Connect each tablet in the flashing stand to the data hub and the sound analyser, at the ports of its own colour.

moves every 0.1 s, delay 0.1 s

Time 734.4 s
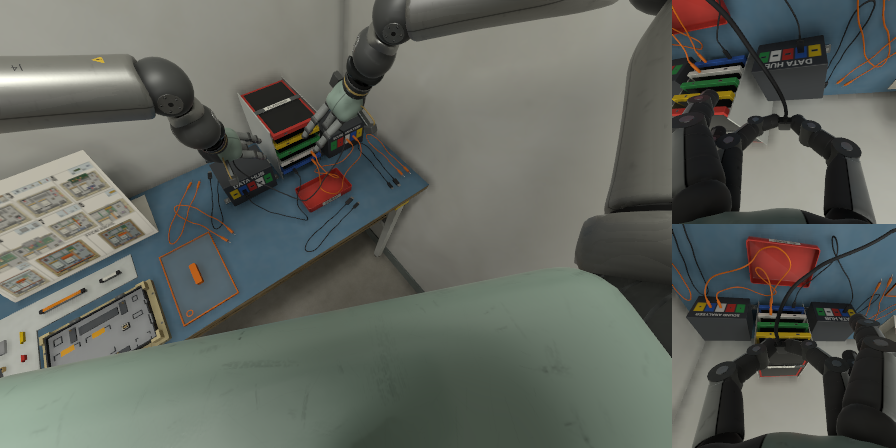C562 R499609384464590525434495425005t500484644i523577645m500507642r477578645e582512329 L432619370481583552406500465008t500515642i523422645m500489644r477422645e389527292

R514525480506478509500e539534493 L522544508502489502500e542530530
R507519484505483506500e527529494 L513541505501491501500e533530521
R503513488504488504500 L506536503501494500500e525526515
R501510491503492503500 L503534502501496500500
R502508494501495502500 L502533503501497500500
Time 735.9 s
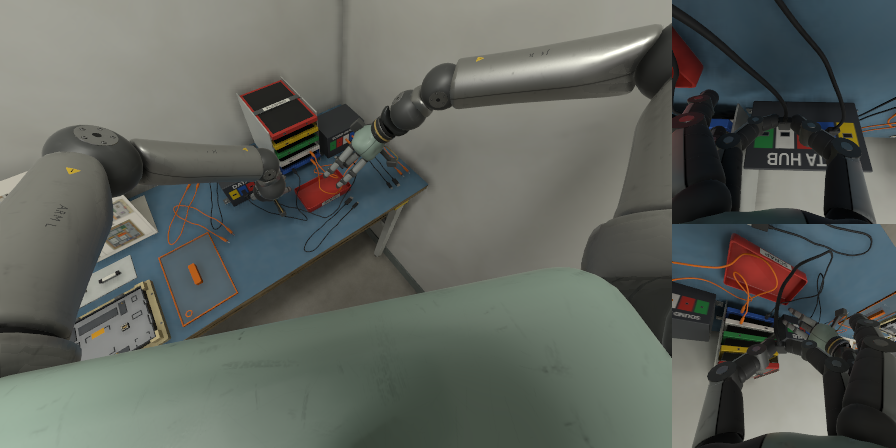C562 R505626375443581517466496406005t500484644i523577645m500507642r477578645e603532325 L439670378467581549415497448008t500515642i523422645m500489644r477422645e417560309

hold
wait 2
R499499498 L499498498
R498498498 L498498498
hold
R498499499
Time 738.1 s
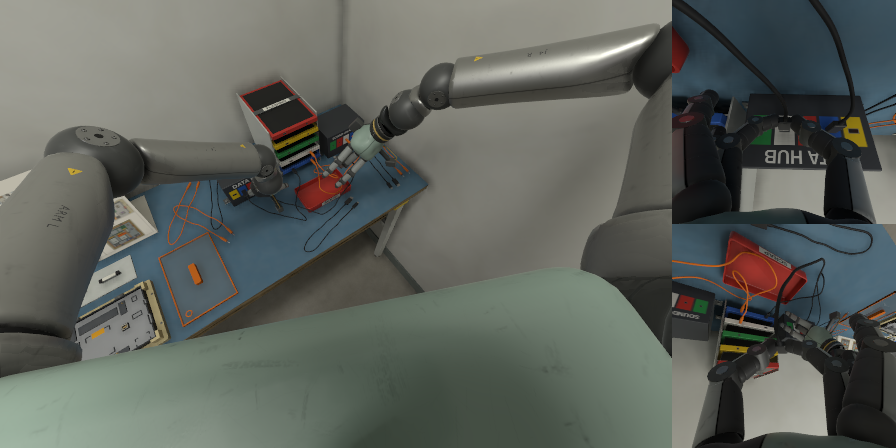C562 R505626375443581517466496406005t500484643i523577645m500507642r477578645e603532326 L436669382466580549415497447008t500515642i523422645m500489644r477422645e418561309

L495498502e497505498
R499499499 L495498503e500504499
hold
L496498502501500501500
hold
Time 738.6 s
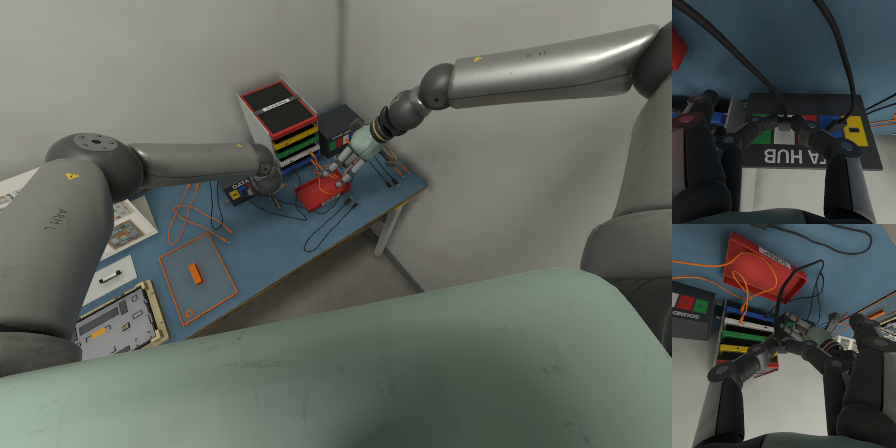C562 R505626375443581517466496406005t500484643i523577645m500507642r477578645e602532326 L436669383467580549415497447008t500515642i523422645m500489644r477422645e416563308

hold
L494498504
L492498506
Rm500457464 L491498507
L491498507
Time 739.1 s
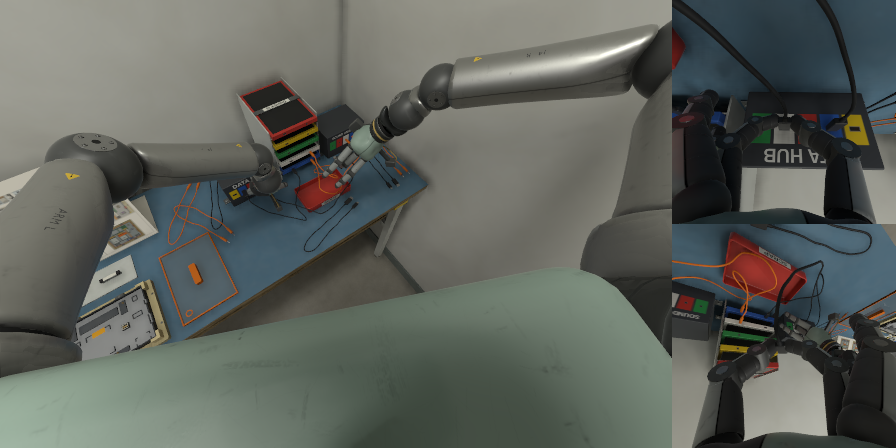C562 R505626375443580517466496406005t500484643i523577645m500507642r477578645e602532326 L435669383467580549415497448008t500515642i523422645m500489644r477422645e416563309

L490498508t500467479m500547460
L490498509
L489498509
L490498508
hold
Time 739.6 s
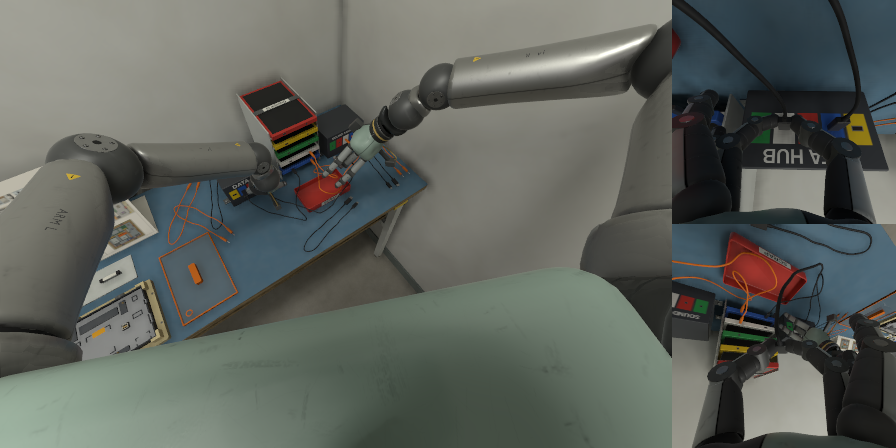C562 R504626375443580517466496406005t500485643i523577645m500507642r477578645e602532326 L434670385467581549415497448008t500514642i523422645m500488644r477422645e416563309

hold
L494497504
L497498502t500469481i500501500m500546464r500501500
L497498501t500473486i500502501m500540472r500502501
L497497501t500478490i500503502m500534480r500503501
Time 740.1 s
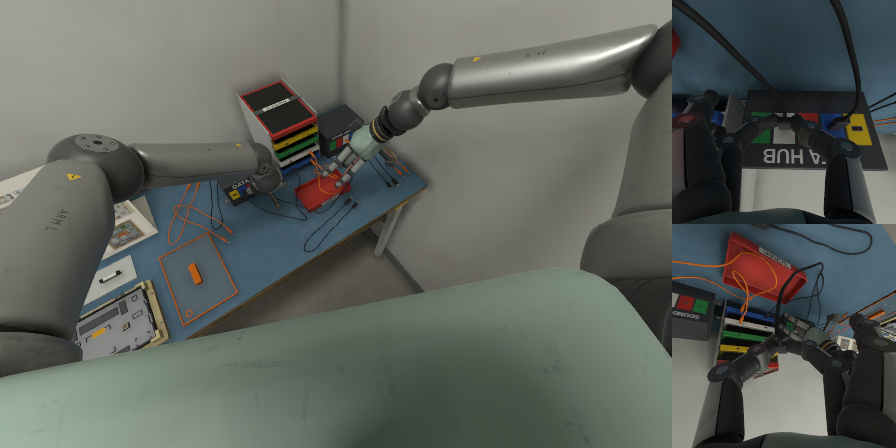C562 R504626375443581517466496406005t500485643i523577645m500507642r477578645e602532326 L435670384466580549415497447008t500515642i523423645m500488644r477423645e416563308

L498490499t500484494i500503502m500527486r500503501
L500481496t500489496m500519491
L502470493t500493498i500501500m500514495r500501500
L505461488500500499500t500496499i500499499m500509497r500499499e491475501
R499498497 L506462485t500509504i500478488m500486505r500478488
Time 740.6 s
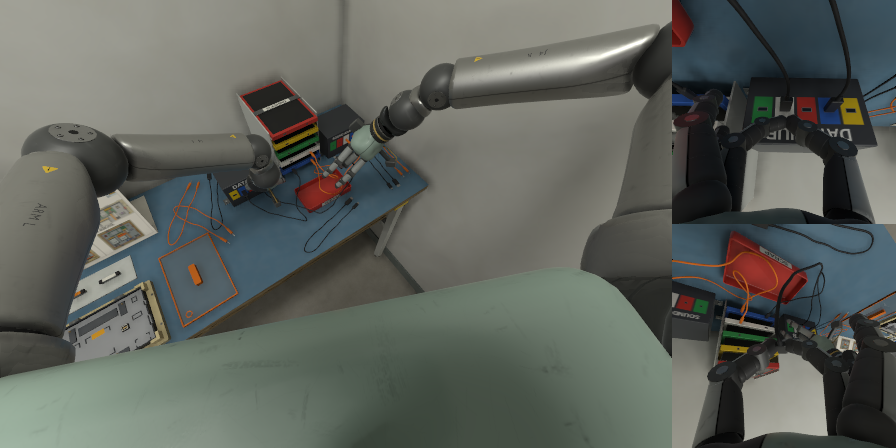C562 R505626374443581517466496406005t500485643i523577645m500507642r477578645e603532325 L436660382466580550415497447000t500510641i523426647m500496642r477426646e414559307

R497498499501501499500 L504462487499501500500i500479488r500478488
L502476492i500483490r500481489
Li500489491r500487491
R499500500 L499500499500500500500i500490492
Li500493494r500494495
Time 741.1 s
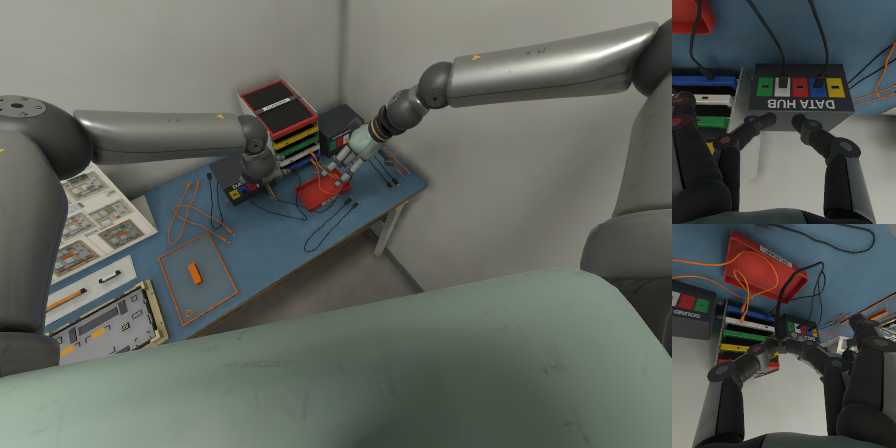C562 R504626375444581518465497406005t500485643i523577645m500507642r477578645e602532326 L437648378467581549414497448017t500518645i523403634m500483646r477401633e409549307

hold
hold
Rt500536475m500457465
hold
R499499500 L500494497
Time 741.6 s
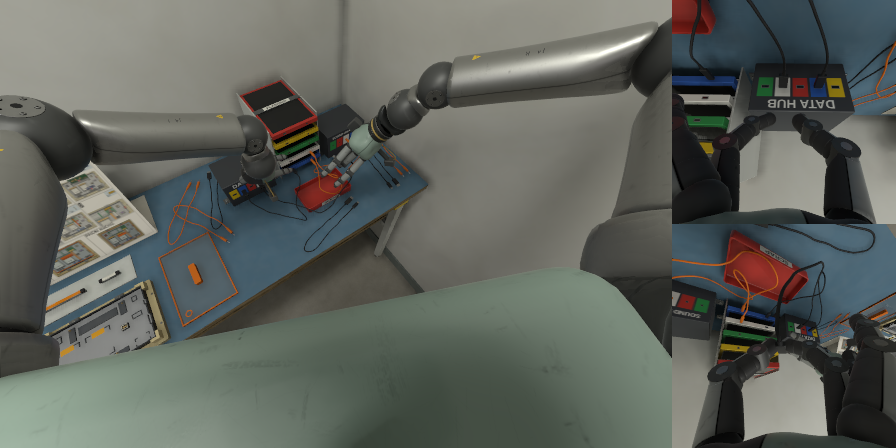C562 R504626375444581518465497406005t500485643i523577645m500508643r477578645e602532326 L437648378467581550414497448018t500519645i523398629m500483646r477397629e409549307

R498499500500501500500t500535477m500455463 L502486495
R492498501500504500500 L497477492500504499500
R483497504500508499500t500533478m500454460 L489471489500508499500
R472495508500513498500 L475466488501513499500
R463494512499517499500 L463464487502517499500e444473461
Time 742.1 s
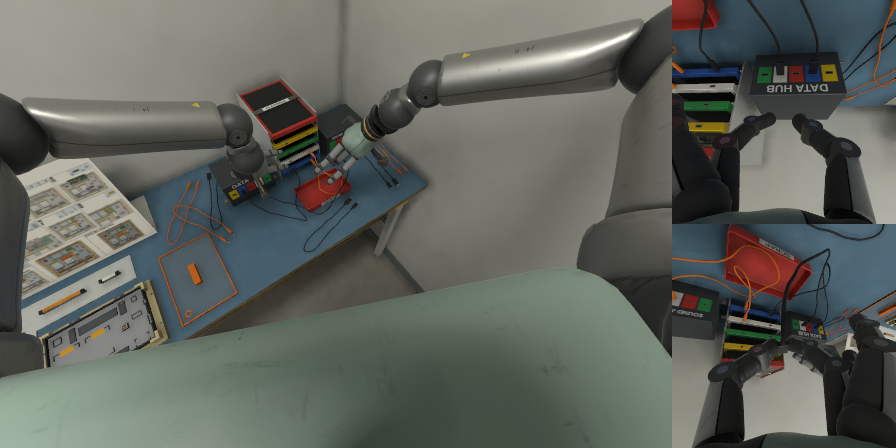C562 R499625377446581522457497410005t500487642i523577645m500509644r477578645e598532327 L435637374472581552410498456018t500519645i523398629m500483646r477397629e401543304

R459495514500519499500 L457463486503519499500e440475449
R458496515501520500500 L457462486504521499500e442482441
R461502515501518501500 L462465487504519500500
R467510515501516501500 L469470488504516500500
R475517514501512501500 L478477492503512501500
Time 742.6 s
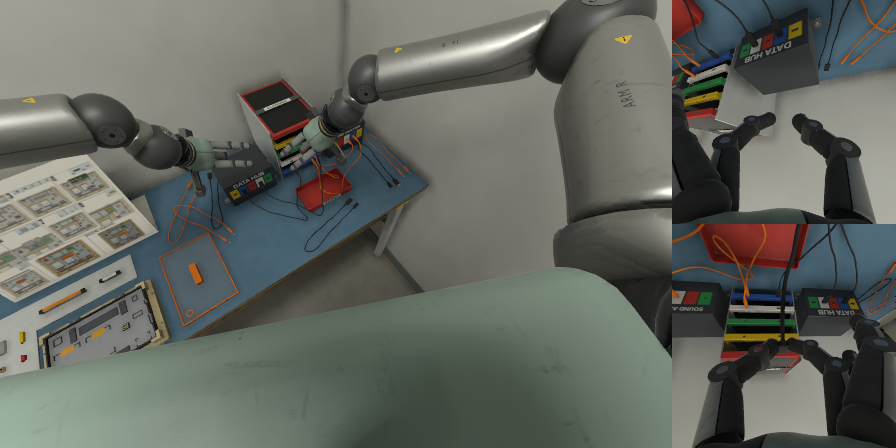C562 R479625386457582539429496429005t500487642i523577645m500509644r477578645e578533336 L415618368494577563401500489018t500519645i523398629m500483646r477397629e373532276

R482524513501508500500e466517505 L485484495502509501500
R488527511501505500500e472517503 L492490497501506500500
R492528509500503501500t500532479m500453459 L496495498501503500500
R494529508 L498497498
R496531507
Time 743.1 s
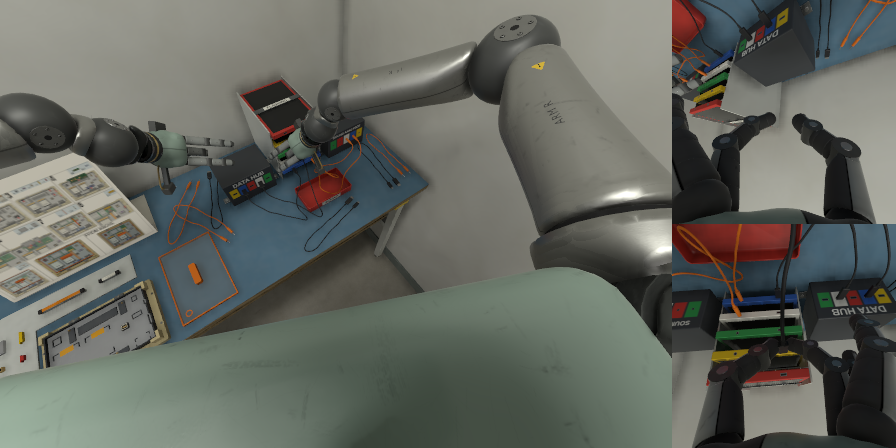C562 R469639393462581544421496438005t500486642i523577645m500509644r477578645e561542338 L408612366502575566400500502018t500519645i523398629m500483646r477397629e365532260

R496531506501500500500
R497531506
R496530506
R496530506e480523496
R497524505
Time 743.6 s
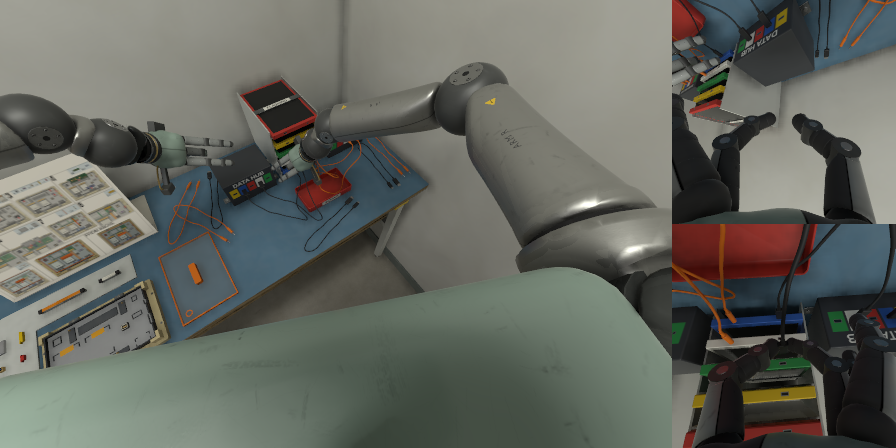C562 R466657397462581544421496439005t500486642i523577645m500509644r477578645e553555338 L408612366502575566400500502018t500519645i523398629m500483646r477397629e365532260

R499516504
R501508502m500453458
R501503499 L502498499
hold
hold
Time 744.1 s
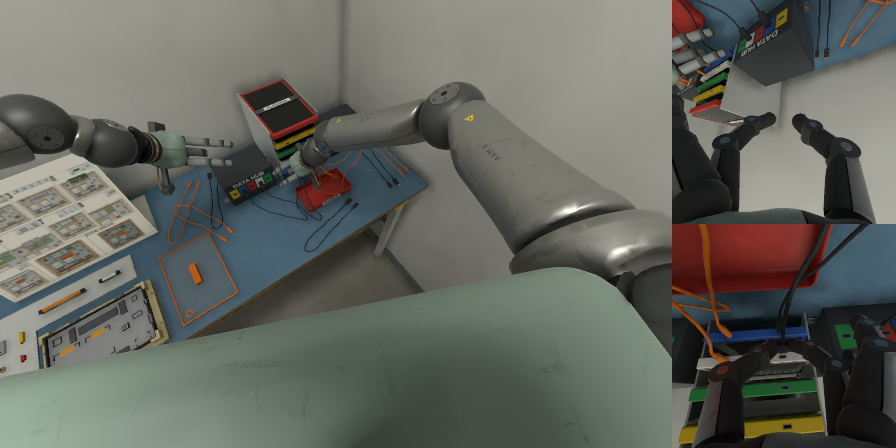C562 R465664398462581544421496439005t500486642i523578645m500509644r477578645e548561336 L408612366502575566400500502018t500519645i523398629m500483646r477397629e365532260

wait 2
R502498499
R503498500 L503499499
hold
R502499499t500532480m500453457
hold
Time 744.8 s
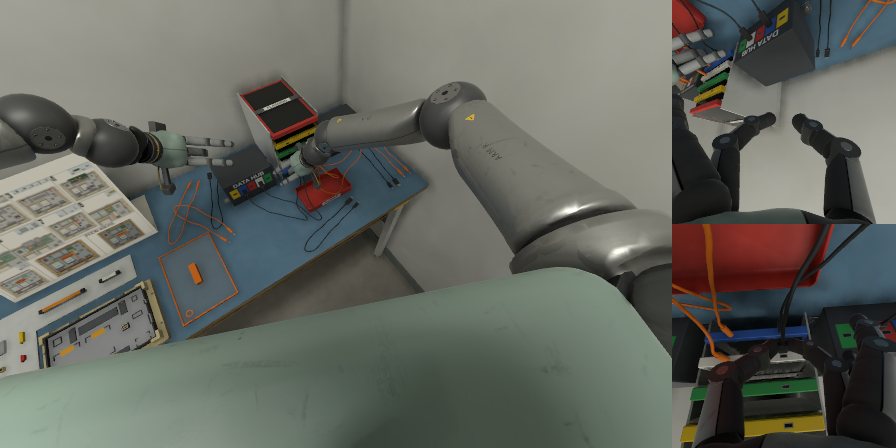C562 R466664399462581544421496439005t500486642i523577645m500509644r477578645e549561336 L409612366502575566400500502018t500519645i523398629m500483646r477397629e365532260

hold
R500498501500499501500
R499498503499498502500
R499498504499498503500
R499498504
R499499504500499501500
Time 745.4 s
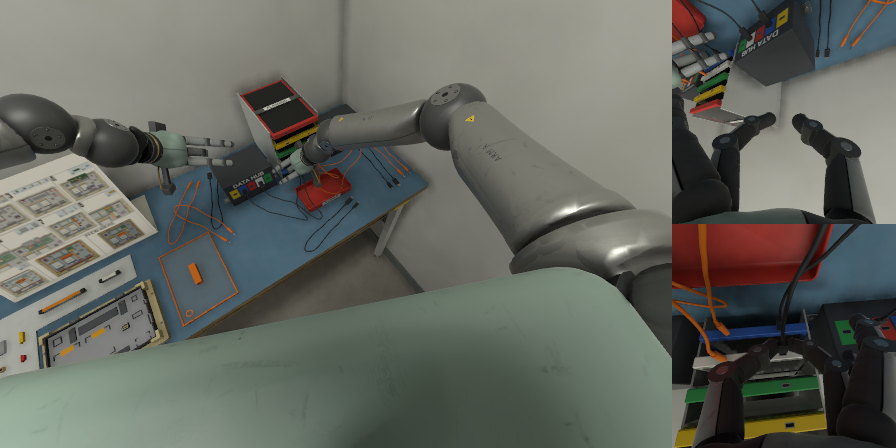C562 R465663400459580543423494437005t500486642i523577645m500509644r477578645e549562336 L409612366502575566400500502018t500519645i523398629m500483646r477397629e365532260

R498500502
R499500502
R498500502m500453456
R498500503
R498500503
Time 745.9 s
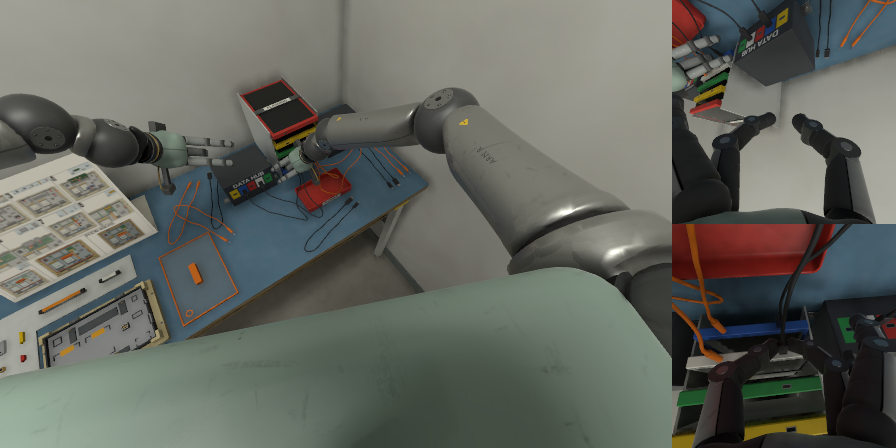C562 R463664402458580542423493436005t500486642i523578645m500509644r477578645e547563336 L409612366502575566400500502018t500519645i523398629m500483646r477397629e365532260

R499498502
R500497502
R499497503
R499497503
hold
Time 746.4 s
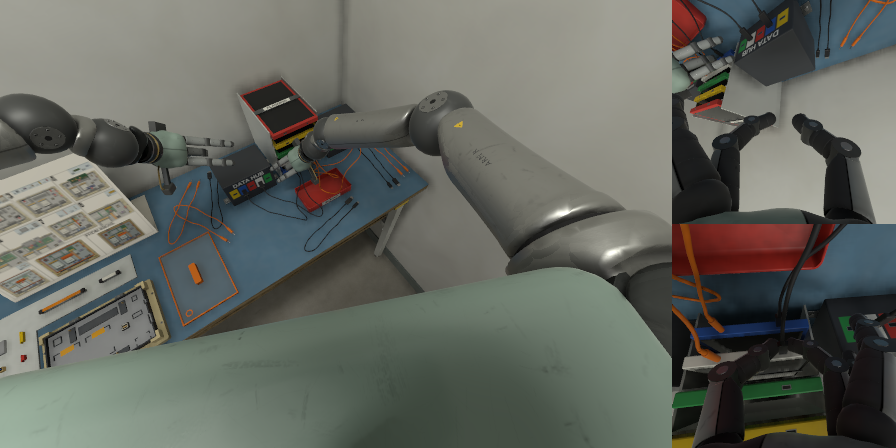C562 R462664403458581542423493436005t500486642i523578645m500509644r477578645e545564335 L408612366501575566400500502018t500519645i523398629m500483646r477397629e365532261

Rt500531481m500453455
hold
hold
R497496505
R495496508
R495495508
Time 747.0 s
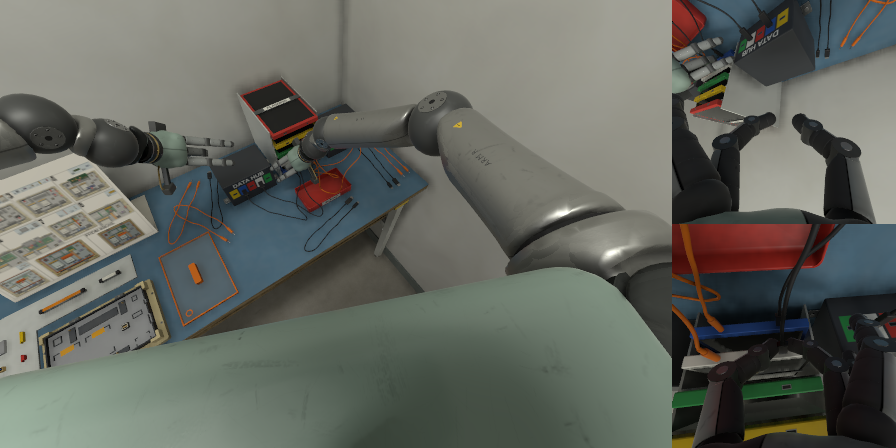C562 R462664404458581542423493436005t500486642i523577645m500509644r477578645e544564335 L408612366501575566400500502018t500519645i523398629m500483646r477397629e365532261

R495495509
R494495509
R493494510t500533479m500454460
R493494511
R492494511
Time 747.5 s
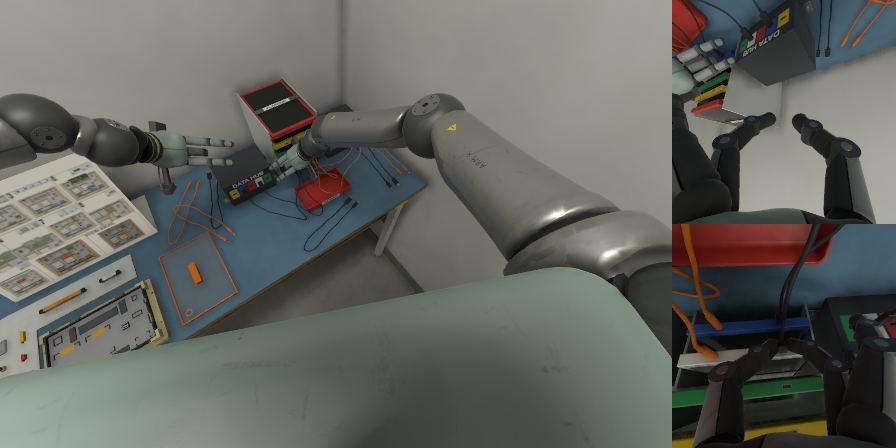C562 R461664405458581540425493434005t500486642i523577645m500509644r477579645e541565335 L408612366501575566400500502018t500519645i523398629m500483646r477397629e364532262

R492494511
hold
hold
R496496506
R499497501t500526485m500461472
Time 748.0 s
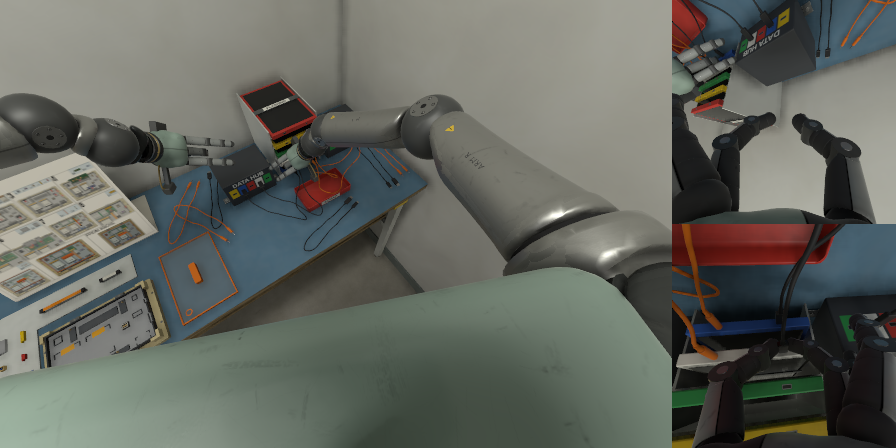C562 R461664406457581540425493434005t500487642i523577645m500509644r477579645e540565335 L408612367501575566400500502018t500519645i523398629m500483646r477397629e364532262

R499498501t500509496m500485493
R499497501t500501500m500499500r500501500
R501490498r500499500
R503483495t500501500
R506475490501503500500t500502499e511478506
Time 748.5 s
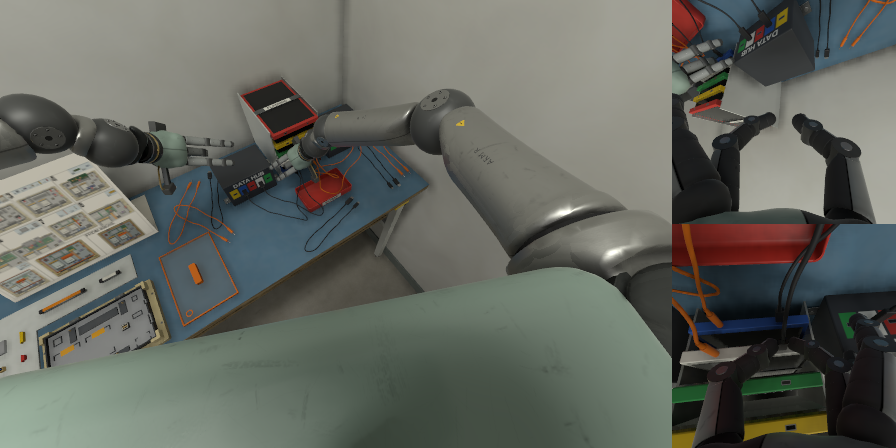C562 R462662404458580542424493436009t500485643i523577645m500511645r477579645e545563335 L408612366502575566400500502018t500519645i523398629m500483646r477397629e365532260

R509470485501503499500i500503499m500499500r500503499e514473506
R511466484500502498500t500499501i500513493m500504501r500512494
R512464484t500498502i500514492m500506502r500514492
R513464484500501499500i500514492r500514492
R514463484t500498502i500512492m500504501r500513491
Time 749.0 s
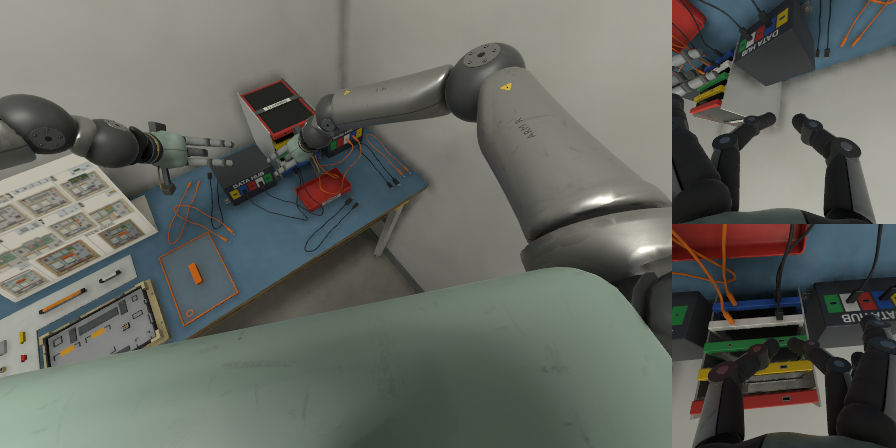C562 R467644397461581544421495438010t500485643i523589639m500513646r477589639e555549338 L409612366502575566400500502018t500519645i523398629m500483646r477397629e365532260

R517459483500501499500t500498501i500510493r500511492
R519454482i500508494e523468497
R520453482e523468495
R519456483r500502498e523472493
R517461485i500502498e519476493
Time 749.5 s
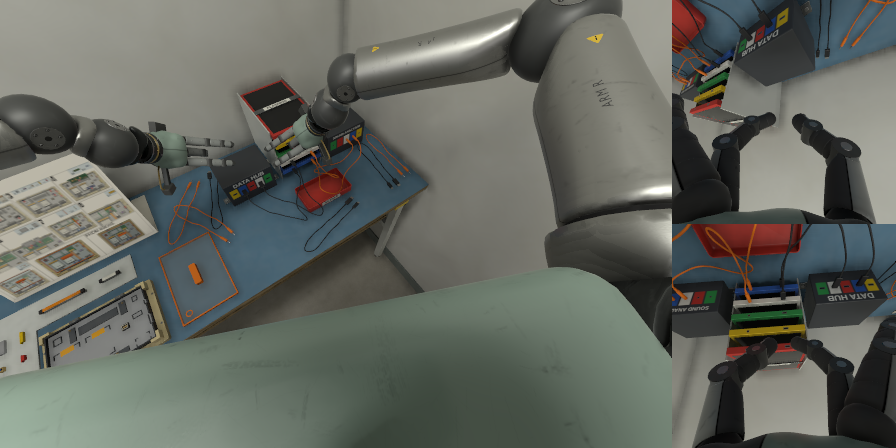C562 R476621388462581545421496439014t500483645i523601631m500515646r477601631e569533337 L409612366502575566400500502018t500519645i523398629m500483646r477397629e365532260

R514469488
R510477492r500502498
R507485495
R504493497
Rr500503497
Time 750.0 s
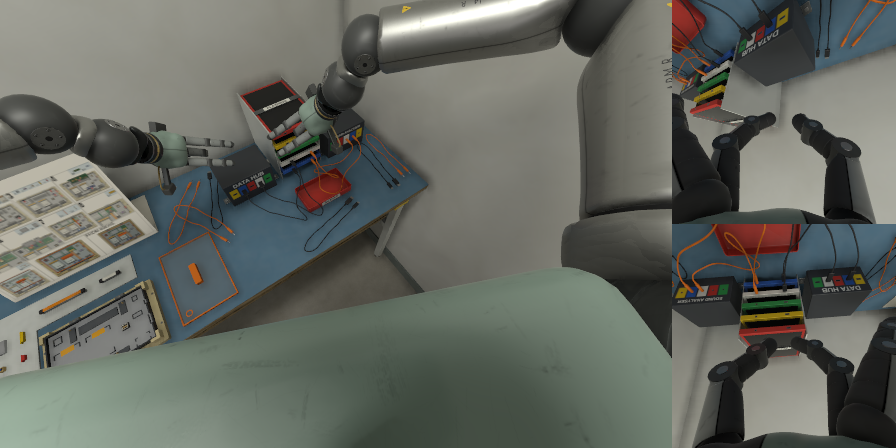C562 R482608383462581545421496439014t500483645i523601631m500515646r477601631e578524334 L408612366502575566400500502018t500519645i523398629m500483646r477397629e365532261

hold
R501499499
Rm500501501
Rt500491503m500509503
Rt500474506m500527505
Rt500456504m500546502
Rt500450499m500549498
Rt500463496m500536495
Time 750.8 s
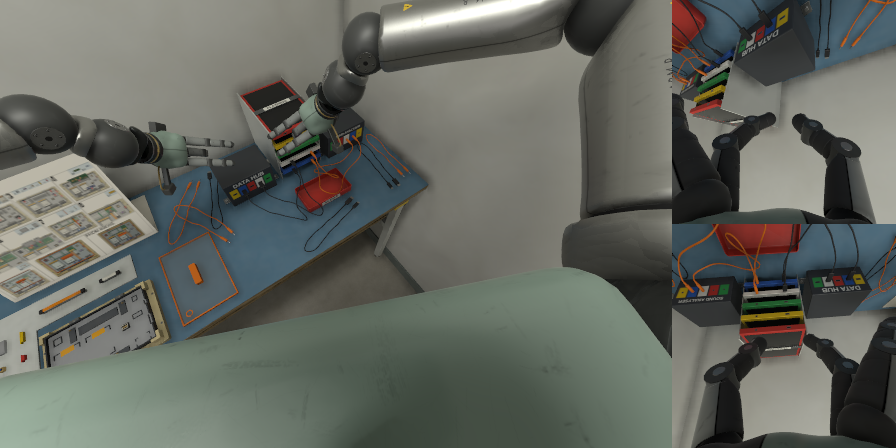C562 R482608383462581545421496439057t500464650i523601631m500538652r477601631e578523334 L408612366502575566400500502018t500519645i523398629m500483646r477397629e365532260

Rt500476494
hold
Rm500502499
R501499498t500499499i500502498m500499500r500502498 Lt500502500m500498500
R501500493501496496500t500503499m500495500 Lt500506500m500494500
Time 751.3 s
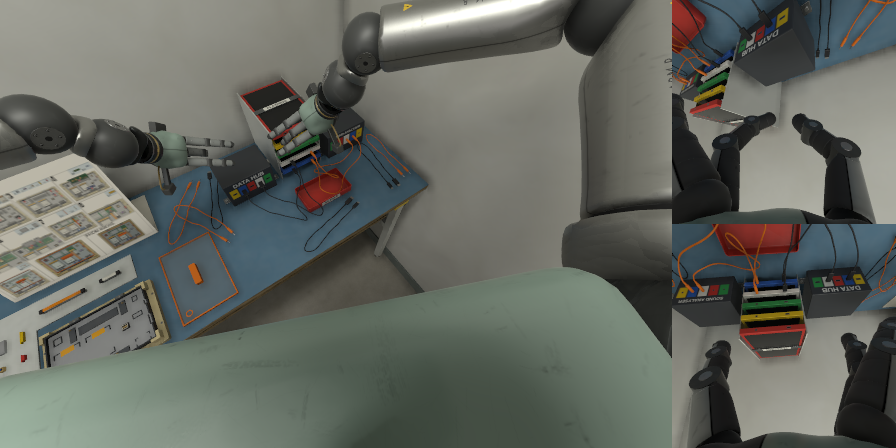C562 R482608383462581545421496439126t500426646i523601631m500574647r477601631e578523334 L408612366502575566400500502018t500519645i523398629m500483646r477397629e365532260

R500501487502490491500t500507500m500492500 Lt500508500m500492500
R499503479502484486500t500509500i500502498m500490500
R498504473502479482500t500511500m500489500
R497505466502472478500t500509499m500489499e471480498
R497507461501468476500t500507499m500490499e466478496
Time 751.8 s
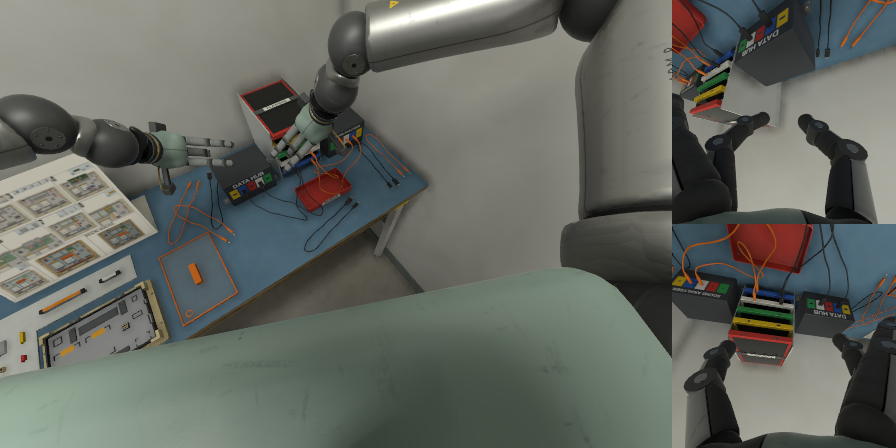C562 R481609375469586540438513423109t500435646i523600631m500562647r477600632e572519334 L408612366501575566400500502033t500526645i523398629m500475646r477397629e365532260

R497507460500466476500t500506499m500490499
R497507460499464476500t500506500m500490500
R497507460497463478500t500507500m500489497
R497507460495463480500t500508500m500488492
R497507460493463481500t500509500m500488488e463491491
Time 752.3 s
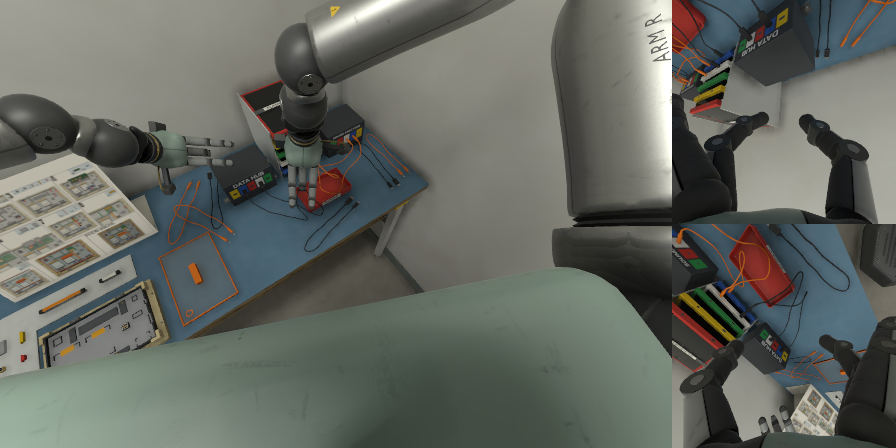C562 R480614353488596525509526404084t500445645i523600631m500546646r477600632e554509331 L409612366502575566400500502034t500527645i523398629m500475646r477397629e365532261

R498509459491462482500t500509498m500489487e461492490
R498514463490465485500t500509495m500490491
R499521468491469487500t500509492m500490495
R503531478493477491500t500509490m500490499
R505537489496487496500t500509488m500489500
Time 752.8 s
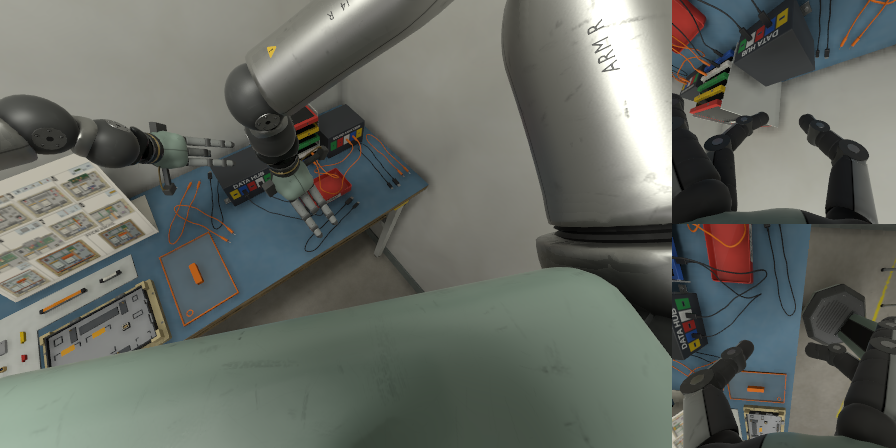C562 R479622333508599508572500431053t500457641i523600631m500528631r477600632e535507326 L409612366502575566400500502034t500527645i523398629m500475646r477397629e365532261

R506539497498495499500t500510490m500489500
R506539500t500509494m500495500
R507540502t500507498m500495500
R506540501t500506500
R506539501t500507501e497535507
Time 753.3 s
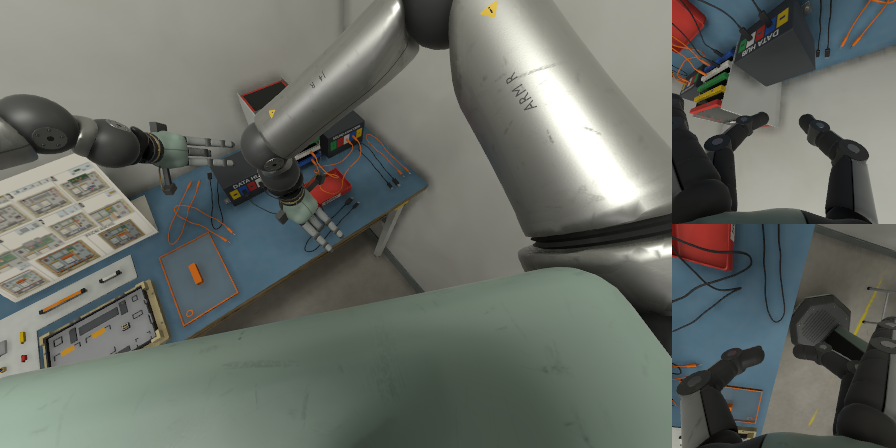C562 R482643330511599505580494440028t500471628i523600631m500517631r477600632e529521330 L409612366501575566400500502034t500527645i523398629m500475646r477397629e365532261

R506539502t500509501e500537507
R507540502t500506500e503543507
R506539502t500505500e504544505
R506537502t500504500e506542503
R506532501t500500499m500499500e508541502
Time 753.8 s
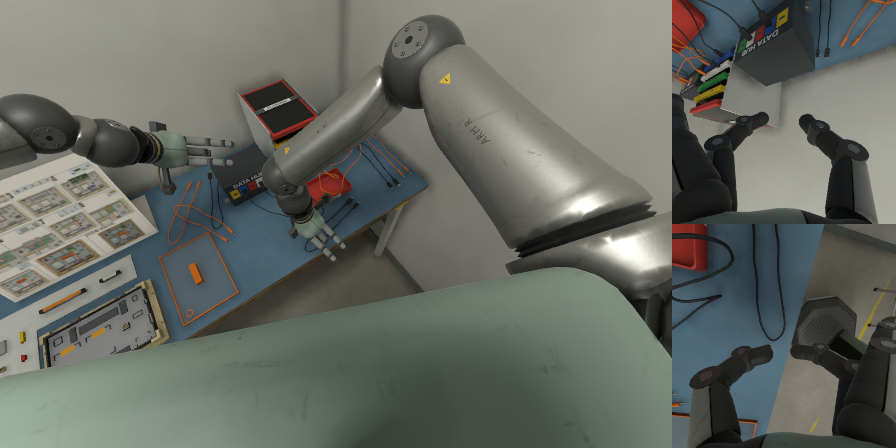C562 R484666332511599505580494440017t500480629i523600631m500514631r477600632e530542333 L409612366502575566400500502034t500527645i523398629m500475646r477397629e365532261

R505524500t500503498i500501499m500494497r500501499e507534500
R503516500t500501500i500502498m500500499r500503497e505525499
R502507500t500502499m500498499r500502498e502514499
Rt500502500i500504496m500503501r500504496e501506500
Rt500502500m500502501
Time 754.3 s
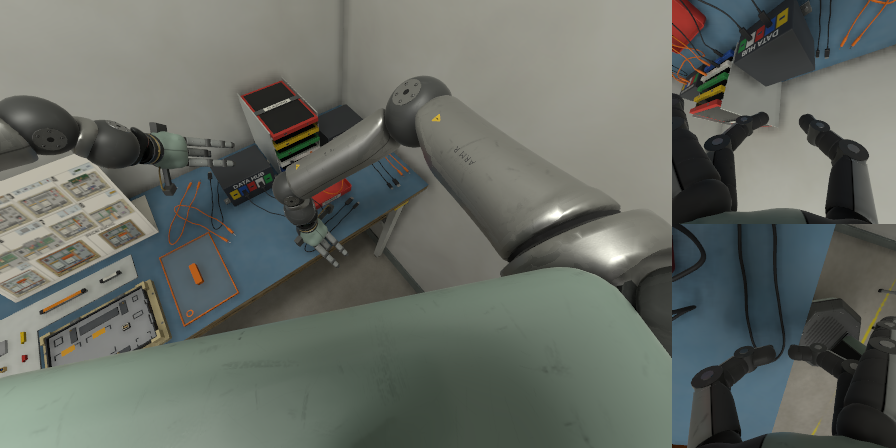C562 R486678332511599505579494440012t500482629i523599632m500512629r477599632e534558334 L409613366501575566400500502034t500527645i523398629m500475646r477397629e365532261

R501499499r500503497
hold
R502501499
R503503500r500503498e504509500
R503504500e503513499
